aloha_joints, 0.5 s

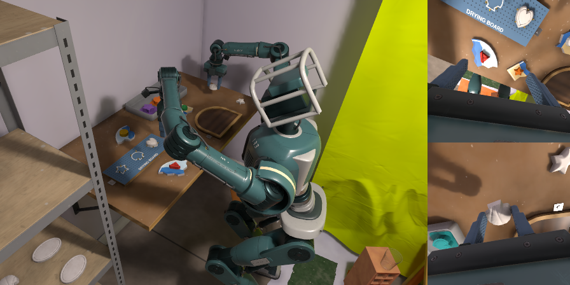R joints -23 122 13 82 -59 81 -80, 435 -507 924, 1 0 -100, -99 17 -1, 47. L joints 122 13 -98 75 -59 98 -117, 461 21 1022, 0 0 -100, 0 -100 0, 110. Torso joints 244. Base. Camera 62 929 1765, 18 -75 -64, -95 -29 7
[2.134, 0.218, -1.706, 1.318, -1.035, 1.703, -2.044, 1.00, -0.408, 2.131, 0.223, 1.433, -1.028, 1.414, -1.402, 0.42, 0.244, 0.000, 0.000, 0.000]

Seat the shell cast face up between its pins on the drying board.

[2.134, 0.220, -1.706, 1.319, -1.035, 1.703, -2.044, 1.00, -0.408, 2.132, 0.223, 1.434, -1.028, 1.413, -1.400, 0.39, 0.244, 0.000, 0.019, 0.048]
